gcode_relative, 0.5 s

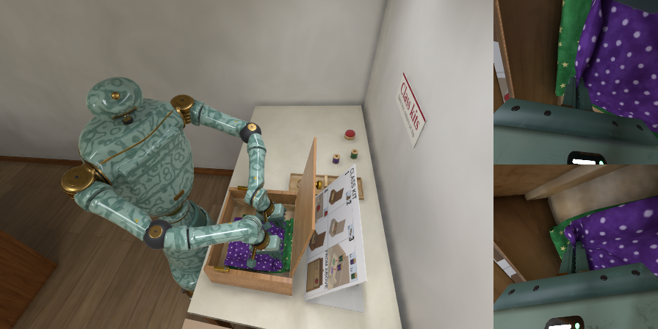R 652 10 42, 38 17 -91, -84 -33 -42, 3. L 600 130 41, 39 15 -91, -84 -35 -42, 3. Base. Camera 893 -322 959, -48 52 -70, 81 56 -14

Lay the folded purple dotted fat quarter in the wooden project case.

T1 G91 G1 X1.0 Y0.4 Z0.8 A0.0 B0.0 C0.0 S0.9
T2 G91 G1 X1.2 Y-0.1 Z0.3 A0.0 B0.0 C0.0 S0.0
